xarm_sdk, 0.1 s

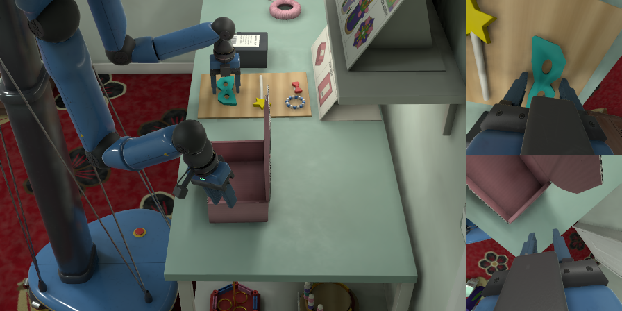R 442 -385 160, 30 8 -95, 83 -51 22, 35. L 430 261 21, 0 0 -100, -100 -6 0, 66. Base. Camera 511 -1486 1279, -3 75 -66, 100 1 -3
right.set_servo_cartesian([442.0, -384.6, 160.0, 167.1, -12.5, 61.7])
right.set_gripper_position(312)
left.set_servo_cartesian([430.1, 261.1, 21.1, 179.8, 0.0, -86.7])
left.set_gripper_position(597)
base.move(0.0, 0.0, 0.0)

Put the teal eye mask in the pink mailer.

left.set_servo_cartesian([430.2, 261.1, 21.8, 179.9, 0.0, -86.7])
left.set_gripper_position(236)
